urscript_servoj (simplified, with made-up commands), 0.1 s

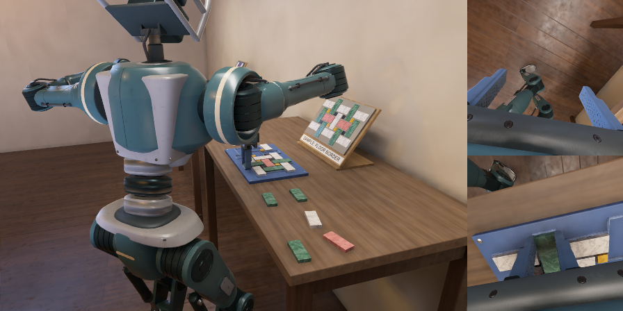R joints 96 27 -112 117 -94 71 -46, 358 -74 29, 1 -1 -100, 71 71 0, 29. L joints 130 99 -116 127 -87 104 -90, 293 411 152, 0 0 -100, 86 -50 0, 110. Torso joints 398. Base. Camera -614 -585 485, 81 47 -36, 49 -87 -3
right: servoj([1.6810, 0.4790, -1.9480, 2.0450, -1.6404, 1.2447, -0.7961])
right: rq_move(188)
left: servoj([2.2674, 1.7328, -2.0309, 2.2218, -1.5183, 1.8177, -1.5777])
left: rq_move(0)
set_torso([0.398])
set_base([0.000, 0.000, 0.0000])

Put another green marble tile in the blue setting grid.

right: servoj([1.6790, 0.4783, -1.9494, 2.0434, -1.6423, 1.2433, -0.7963])
right: rq_move(165)
